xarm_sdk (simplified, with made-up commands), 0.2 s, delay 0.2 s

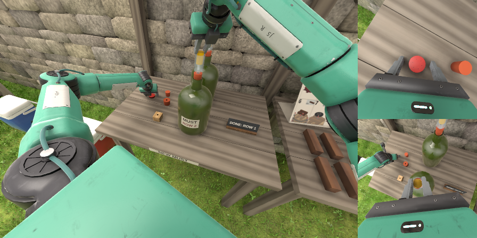R 577 281 412, 38 41 -83, 72 -69 -1, 24. L 639 664 17, 41 29 -86, 58 -82 0, 72. Camera 120 50 579, 56 40 -72, 58 -81 0
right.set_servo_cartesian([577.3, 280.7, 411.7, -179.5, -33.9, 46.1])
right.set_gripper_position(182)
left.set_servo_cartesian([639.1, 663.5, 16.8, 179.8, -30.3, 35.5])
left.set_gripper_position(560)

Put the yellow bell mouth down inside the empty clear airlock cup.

right.set_servo_cartesian([577.2, 281.1, 411.6, -179.4, -33.8, 46.1])
right.set_gripper_position(491)
left.set_servo_cartesian([639.2, 664.1, 16.7, 179.8, -30.3, 35.5])
left.set_gripper_position(203)
